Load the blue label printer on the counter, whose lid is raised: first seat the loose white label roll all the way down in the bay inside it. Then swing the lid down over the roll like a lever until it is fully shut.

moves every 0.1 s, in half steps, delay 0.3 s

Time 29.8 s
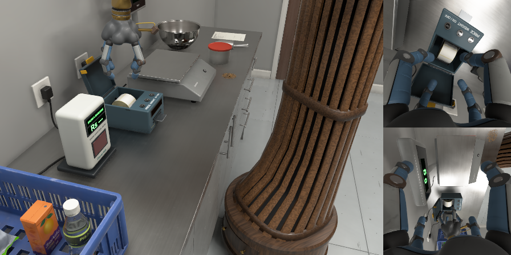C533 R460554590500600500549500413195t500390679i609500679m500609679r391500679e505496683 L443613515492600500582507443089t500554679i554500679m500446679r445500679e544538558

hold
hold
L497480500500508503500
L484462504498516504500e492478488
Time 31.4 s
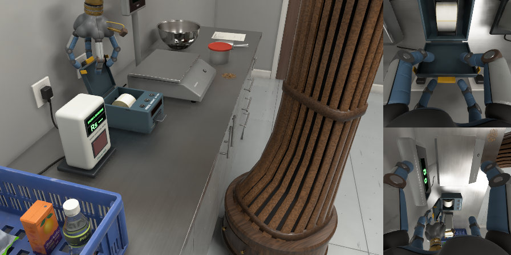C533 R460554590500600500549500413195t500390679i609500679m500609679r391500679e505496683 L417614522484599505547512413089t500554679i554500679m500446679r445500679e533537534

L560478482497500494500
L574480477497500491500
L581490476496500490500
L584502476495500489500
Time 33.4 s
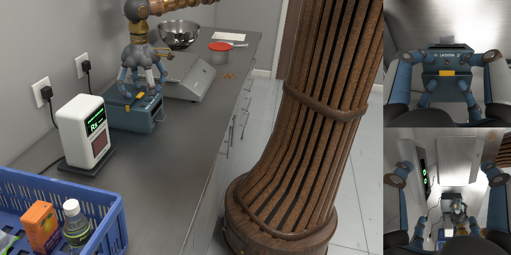C533 R460554590500600500549500413195t500390679i609500679m500609679r391500679e505496683 L461633510501600500549499413089t500554679i554500679m500446678r445501678e550550562

L507478499t500503500i502500500m500497502r497498502
L507444499t500508500i508500500m501491501r491499501
L509412497t500513500i513500500m500487500r487501500e494456505
L527404494t500516500i517500500m500484499r484501499e501450516
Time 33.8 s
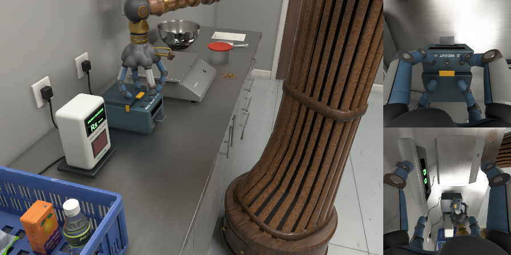C533 R459554590500600500549500413195t500390679i609500679m500609679r391500679e505496683 L461631509502600500549499413091t500555679i555500679m500444680r444499680e550550563

L549408487t500512500i513500500m500488499r488501499e509456524
L559422483t500507500i508500500
L557432482
L544448486
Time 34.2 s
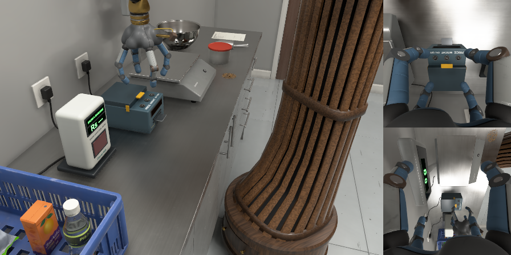C533 R460554590500600500549500413195t500390679i609500679m500609679r391500679e505496683 L467612508503600499549498413124t500572679i571500679m500428679r428500679e551540568

L531466490
L519484494
L509494497
hold
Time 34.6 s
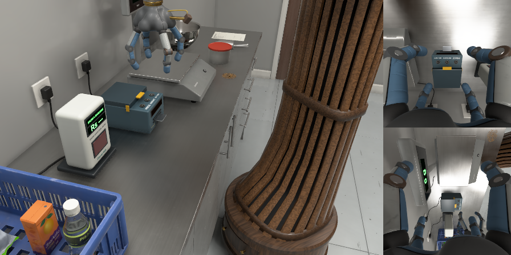C533 R460554590500600500549500413195t500390679i609500679m500609679r391500679e505496683 L476601505503600499549498413129t500575679i574500679m500426679r426500679e554536572

hold
L504498499
hold
hold
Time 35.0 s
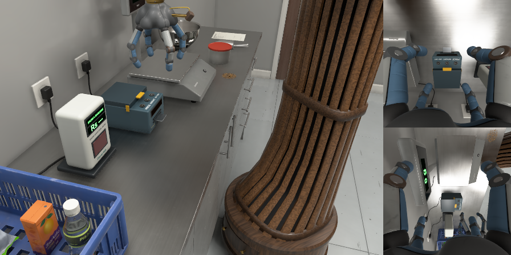C533 R460554590500600500549500413195t500390679i609500679m500609679r391500679e505496683 L477600505504600499549498413129t500575679i574500679m500426679r426500679e555536572

hold
hold
hold
hold
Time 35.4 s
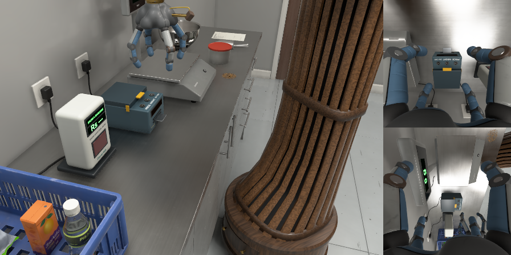C533 R460554590500600500549500413195t500390679i609500679m500609679r391500679e505496683 L477600505504600499549498413129t500575679i574500679m500426679r426500679e555536572

hold
hold
hold
hold
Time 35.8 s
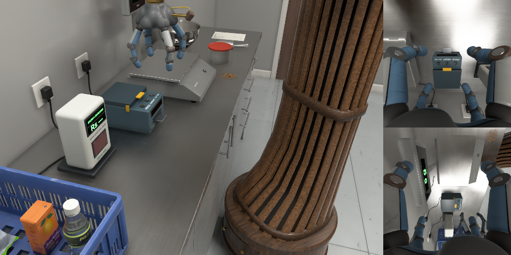C533 R460554590500600500549500413195t500390679i609500679m500609679r391500679e505496683 L477600505504600499549498413129t500575679i574500679m500426679r426500679e555536572

done
